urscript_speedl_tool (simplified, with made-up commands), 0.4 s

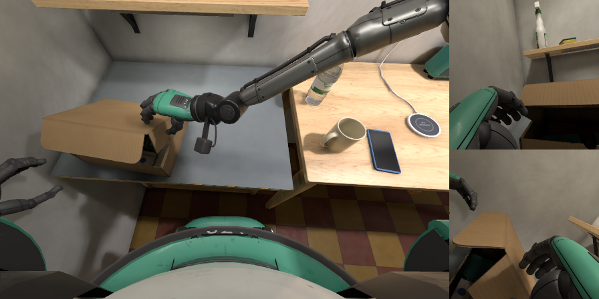R -174 374 266, -54 84 8, -80 -54 28, 43, tips 15 18 125, 21 76 125, 4 75 125, -12 76 122, -28 78 109. L -431 398 132, 35 61 71, 36 61 -71, 58, tips 15 -10 124, 21 -83 125, 4 -83 125, -12 -84 121, -27 -86 110. Base. Head 0 55. Camera 546, 0 89 46, 100 0 0

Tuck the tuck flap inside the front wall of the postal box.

right: speedl(in_tool([0.001, -0.004, 0.000, 0.07, -0.08, -0.06]), a=5)
right: rq_move(144)
right: set_thumb([0.000, 0.000, 0.000])
right: set_index([-0.002, -0.002, 0.001])
right: set_middle([0.000, 0.000, 0.000])
right: set_ring([0.000, 0.000, 0.000])
right: set_little([0.000, 0.000, 0.000])
left: speedl(in_tool([0.032, 0.013, 0.007, 0.05, -0.23, 0.51]), a=5)
left: rq_move(100)
left: set_thumb([0.000, 0.000, 0.000])
left: set_index([0.000, 0.000, 0.000])
left: set_middle([0.000, 0.000, 0.000])
left: set_ring([0.000, 0.000, 0.000])
left: set_little([0.000, 0.000, 0.000])
set_base([0.000, 0.000, 0.000])
set_head([0.00, 0.00])
